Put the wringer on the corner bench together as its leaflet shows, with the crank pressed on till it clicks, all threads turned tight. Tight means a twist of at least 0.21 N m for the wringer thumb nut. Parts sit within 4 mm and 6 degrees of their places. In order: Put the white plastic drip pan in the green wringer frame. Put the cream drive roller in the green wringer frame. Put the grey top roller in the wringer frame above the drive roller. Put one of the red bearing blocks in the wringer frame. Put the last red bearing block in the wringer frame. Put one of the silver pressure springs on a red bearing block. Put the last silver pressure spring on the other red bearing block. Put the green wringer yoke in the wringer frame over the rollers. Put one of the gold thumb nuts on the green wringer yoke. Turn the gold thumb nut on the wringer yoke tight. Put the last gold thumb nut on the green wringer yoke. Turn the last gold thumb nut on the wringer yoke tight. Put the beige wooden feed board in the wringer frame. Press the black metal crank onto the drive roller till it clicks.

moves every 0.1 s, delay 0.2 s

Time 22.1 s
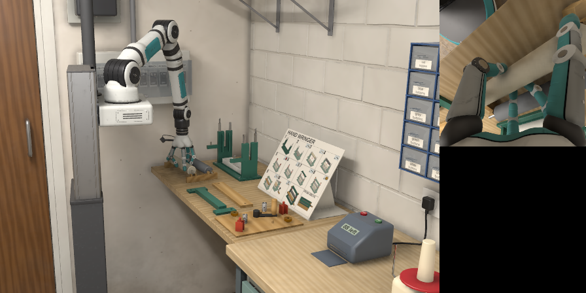C514 R456672856500600500589500546042t500471646i602467638m516524646r484524646l399467639e440513825

R499494499
hold
Rm489479488r510480489
hold
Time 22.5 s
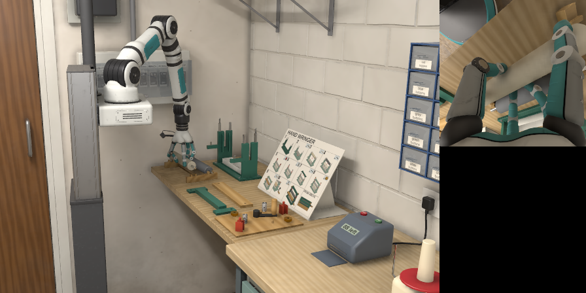C514 R456668856500600500589500546042t500471646i596469642m516524646r484524646l400467640e440509823

R499493498500499500500
R498487497500496500500
R499483498500492500500
R503483499500487500500m490478488
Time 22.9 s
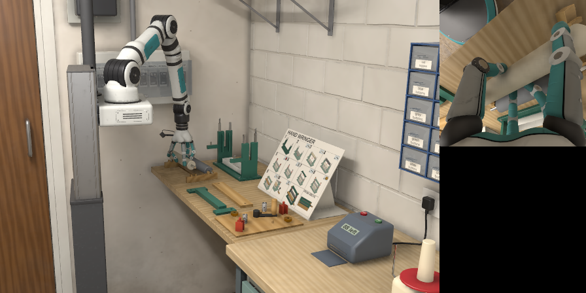C514 R456666856500600500588500548042t500471646i595469643m516524646r484524646l400467640e439509823

R508483500500484500500
R511484501500483500500
R511484502500482500500
R511484502500482500500
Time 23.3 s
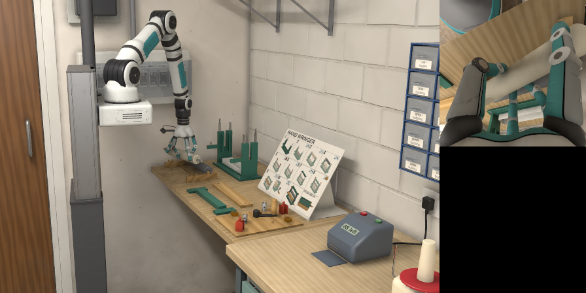C514 R458660856500600500576500565042t500471646i595469643m516524646r484524646l400467640e439504820

R511483501500482500500
R512483501500481500500
R512484502500481500500m491478489r510480489
R511484502500482500500
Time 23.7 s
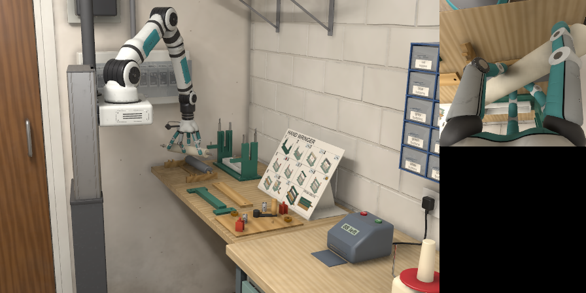C514 R463654857500600500555500584042t500471646i595469643m516524646r484524646l400467640e440501816

R511484501500482500500
R511484501500482500500
R511484501500482500500
R512484502500482500500
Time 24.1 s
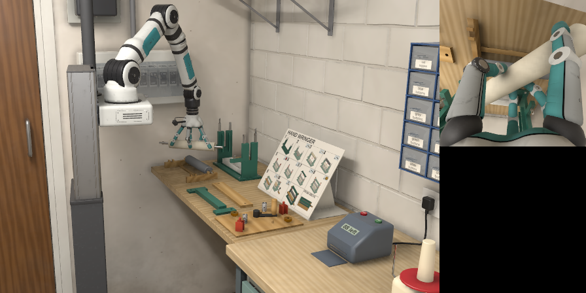C514 R469648859500600500528500596042t500470646i595468643m516524646r484524646l400467640e441498813

R512484502500482500500
R511484502500481500500i500501500m492477488r509479489
R511484501500481500500
R512485501500482500500
